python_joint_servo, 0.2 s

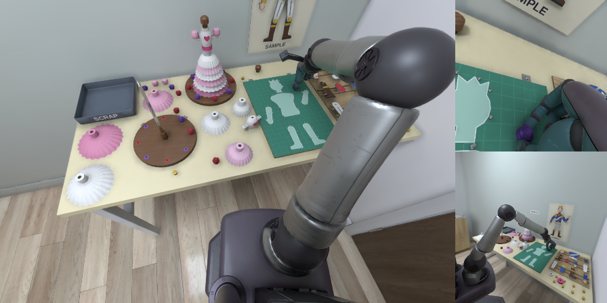R joints 21 31 12 87 -13 26 9, 656 -108 22, 0 0 -100, 98 -19 0, 8, tips 15 30 124, 15 62 125, 7 44 67, -9 40 59, -21 40 54. Torso joints 436. Base. Camera 10 155 547, 52 2 -86, 3 -100 0
arm.servo_j([0.359, 0.549, 0.214, 1.511, -0.231, 0.449, 0.157])
arm.gripper.move(0.008)
arm.move_thumb(0.015, 0.030, 0.124)
arm.move_index(0.015, 0.062, 0.125)
arm.move_middle(0.007, 0.044, 0.067)
arm.move_ring(-0.009, 0.040, 0.059)
arm.move_little(-0.021, 0.040, 0.054)
torso.move(0.436)
base.move(0.000, 0.000, 0.000)

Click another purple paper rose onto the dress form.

arm.servo_j([0.355, 0.540, 0.214, 1.507, -0.230, 0.463, 0.161])
arm.gripper.move(0.000)
arm.move_thumb(0.016, 0.045, 0.120)
arm.move_index(0.017, 0.048, 0.120)
arm.move_middle(0.007, 0.044, 0.064)
arm.move_ring(-0.010, 0.040, 0.058)
arm.move_little(-0.021, 0.041, 0.052)
